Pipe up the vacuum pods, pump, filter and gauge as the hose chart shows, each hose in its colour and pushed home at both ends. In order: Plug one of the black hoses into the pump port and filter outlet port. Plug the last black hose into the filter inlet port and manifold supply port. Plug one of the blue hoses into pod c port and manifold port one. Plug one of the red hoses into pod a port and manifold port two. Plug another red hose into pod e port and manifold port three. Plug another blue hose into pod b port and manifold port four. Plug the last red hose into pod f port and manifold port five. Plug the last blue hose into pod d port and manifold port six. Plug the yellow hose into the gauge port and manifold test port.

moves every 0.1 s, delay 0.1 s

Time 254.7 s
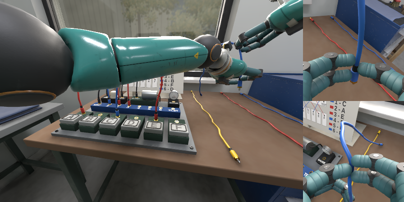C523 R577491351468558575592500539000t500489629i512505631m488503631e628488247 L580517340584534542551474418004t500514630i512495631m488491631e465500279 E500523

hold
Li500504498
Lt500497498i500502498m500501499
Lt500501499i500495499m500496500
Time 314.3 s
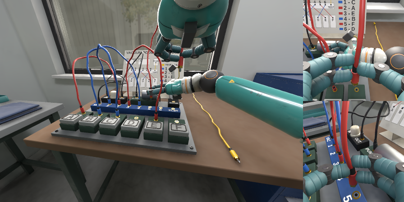C523 R498534358416527547550506586002t500488629i512504630m488509630e581526264 L518499319517545587598503479003t500512630i512494632m488492630e441445286 E500523

R499506500
R500500500
hold
hold
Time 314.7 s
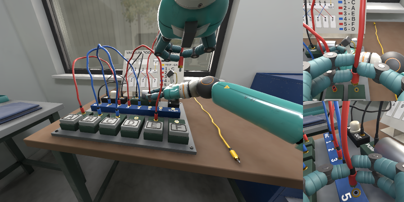C523 R497537358416528547550506586002t500488629i512504630m488509630e578527263 L518499319517545587598503479003t500512630i512494632m488492630e441445286 E500523

hold
hold
R501500500
R501504500502499500500
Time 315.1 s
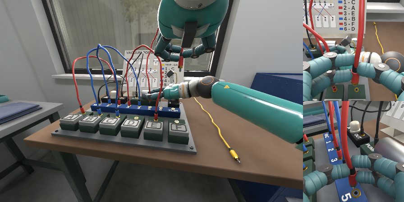C523 R497537358416528547550506586002t500488629i512504630m488509630e578527263 L518499319517546587598503479003t500512630i512494632m488492630e441445286 E500523

R501509499505499499500
R500509499505499499500
R500506500
R500506500
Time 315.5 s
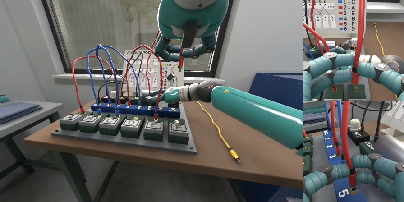C523 R497540358416526547549501587002t500488629i512504631m488509630e577528262 L518499319517546587598503479003t500512630i512494632m488492630e441445286 E500523

R500507500
R500505500
hold
hold
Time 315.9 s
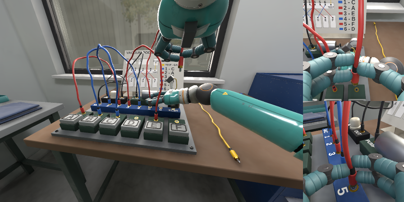C523 R497542358416526547549501587002t500488629i512504631m488509630e576529262 L518499319517545587598503479003t500512630i512494632m488492630e441445286 E500523

hold
hold
R500505500t500512493i500489494m500490495
R500509500t500513492i500488493
R500512500499500499500
